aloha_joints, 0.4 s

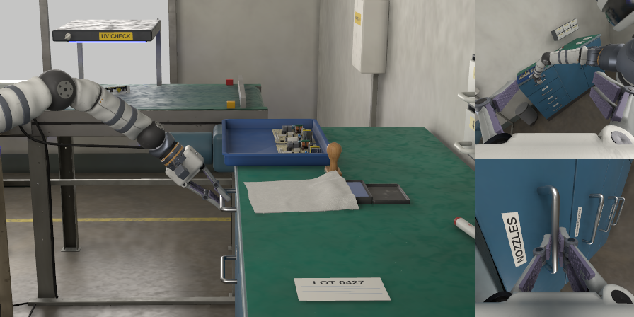R joints 144 42 -28 55 -50 -28 -6, 396 -779 732, 0 -72 -69, 0 69 -72, 11. L joints 145 46 85 96 6 -62 83, 357 7 1090, -36 -93 -11, -83 37 -41, 120. Torso joints 331. Camera -1438 -782 1322, 97 -2 -26, -2 -100 0
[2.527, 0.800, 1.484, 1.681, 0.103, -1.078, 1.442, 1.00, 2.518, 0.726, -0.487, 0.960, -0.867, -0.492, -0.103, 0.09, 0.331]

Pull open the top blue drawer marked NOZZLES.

[2.527, 0.798, 1.484, 1.680, 0.103, -1.078, 1.443, 1.00, 2.578, 0.491, -0.648, 1.297, -0.877, -0.353, 0.142, 0.00, 0.331]
